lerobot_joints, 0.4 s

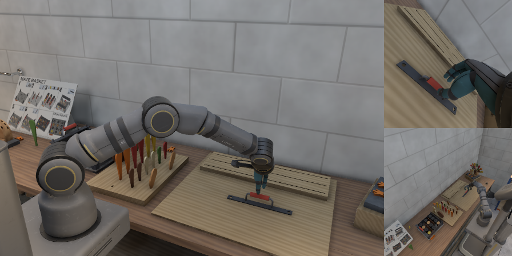R joints 49 58 -3 62 46 44 -79, 500 -393 77, 0 0 -100, 100 0 0, 28, tips 13 19 104, 18 60 105, 4 60 105. Torso joints 582. Base. Camera -414 -556 657, 84 38 -38, 42 -91 1
{"j1.pos": 48.8, "j2.pos": 58.3, "j3.pos": -3.0, "j4.pos": 61.9, "j5.pos": 46.0, "j6.pos": 43.7, "j7.pos": -79.5, "grip.pos": 35, "thumb_x.pos": 12.9, "thumb_y.pos": 19.1, "thumb_z.pos": 104.1, "index_x.pos": 17.9, "index_y.pos": 60.3, "index_z.pos": 105.3, "middle_x.pos": 3.8, "middle_y.pos": 59.7, "middle_z.pos": 105.4, "t1.pos": 581.9, "forward.pos": 0.0, "left.pos": 0.0, "turn_left.pos": 0.0}

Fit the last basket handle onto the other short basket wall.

{"j1.pos": 49.5, "j2.pos": 62.2, "j3.pos": -1.6, "j4.pos": 60.8, "j5.pos": 46.9, "j6.pos": 41.2, "j7.pos": -81.9, "grip.pos": 21, "thumb_x.pos": 12.9, "thumb_y.pos": 24.1, "thumb_z.pos": 104.1, "index_x.pos": 17.9, "index_y.pos": 53.9, "index_z.pos": 105.3, "middle_x.pos": 3.8, "middle_y.pos": 53.3, "middle_z.pos": 105.5, "t1.pos": 581.9, "forward.pos": 0.0, "left.pos": -0.3, "turn_left.pos": 0.0}
